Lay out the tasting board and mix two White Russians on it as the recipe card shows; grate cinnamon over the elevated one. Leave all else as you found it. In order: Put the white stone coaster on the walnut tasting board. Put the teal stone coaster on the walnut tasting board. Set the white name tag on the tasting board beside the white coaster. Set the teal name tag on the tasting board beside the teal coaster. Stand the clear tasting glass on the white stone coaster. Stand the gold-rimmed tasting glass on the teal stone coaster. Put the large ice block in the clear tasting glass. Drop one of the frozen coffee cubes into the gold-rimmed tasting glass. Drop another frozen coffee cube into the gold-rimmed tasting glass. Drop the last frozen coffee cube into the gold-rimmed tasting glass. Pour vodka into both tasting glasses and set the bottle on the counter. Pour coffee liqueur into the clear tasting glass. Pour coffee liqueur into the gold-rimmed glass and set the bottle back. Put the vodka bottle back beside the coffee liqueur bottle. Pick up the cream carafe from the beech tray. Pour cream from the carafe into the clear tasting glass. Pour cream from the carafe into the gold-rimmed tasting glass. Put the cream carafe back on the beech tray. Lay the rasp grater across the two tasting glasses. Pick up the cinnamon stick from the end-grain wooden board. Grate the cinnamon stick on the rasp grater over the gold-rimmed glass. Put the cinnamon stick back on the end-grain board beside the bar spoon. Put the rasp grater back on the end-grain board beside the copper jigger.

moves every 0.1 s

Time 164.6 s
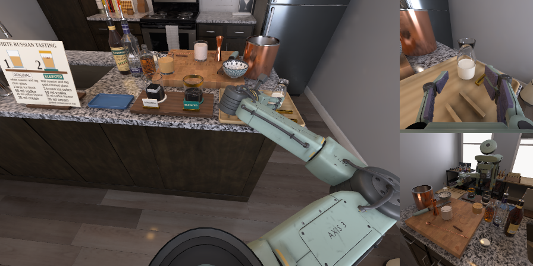C545 R568586389573534559563500423075e583577285 E505545

R516507513
R520509517
R523510518
R523511519
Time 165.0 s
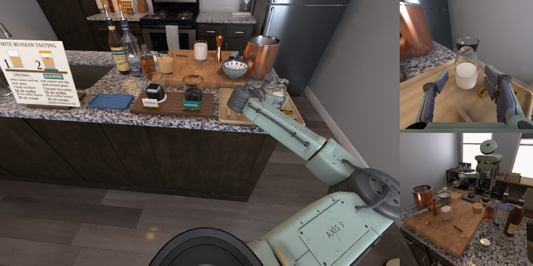C545 R577590396573534559563499422075e583579285 E505545

R521510517
R519509516
R513506511501499500500
R508503506
